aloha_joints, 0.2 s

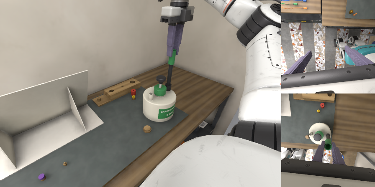R joints 154 70 -133 63 99 -115 2, 377 -605 315, 0 0 -100, -25 -97 0, 26. L joints 20 120 26 117 -39 112 -140, 230 340 371, 0 0 -100, 0 -100 0, 128. Torso joints 378. Base. Head -51 35. Camera 125 -69 505, 51 -64 -57, -78 -62 0
[0.342, 2.101, 0.458, 2.042, -0.676, 1.951, -2.450, 1.00, 2.681, 1.215, -2.323, 1.102, 1.722, -1.999, 0.031, 0.21, 0.378, 0.000, 0.000, 0.000, -0.899, 0.611]

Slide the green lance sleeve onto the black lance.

[0.341, 2.106, 0.461, 2.035, -0.673, 1.954, -2.453, 1.00, 2.649, 1.233, -2.272, 1.112, 1.698, -2.009, 0.037, 0.18, 0.376, 0.000, 0.000, 0.000, -0.899, 0.611]
